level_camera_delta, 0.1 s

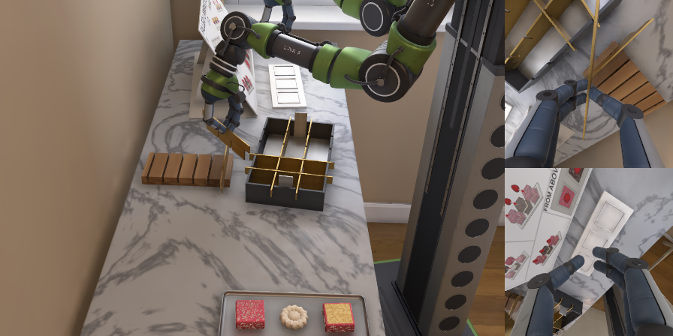R 71 706 1616, 0 100 0, 82 0 57, 12, tips 0 -15 145, 12 14 146, -12 14 146. L -66 759 1191, 7 100 4, -81 8 -57, 0, tips 0 6 144, 12 -7 146, -12 -7 146. Base. Camera 1725, 0 59 80, 100 0 0

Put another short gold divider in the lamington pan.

R508497500500500501499t500500500i500499500m500499500 L508497501500500501500t500474483i500523487m500523487 B450500528
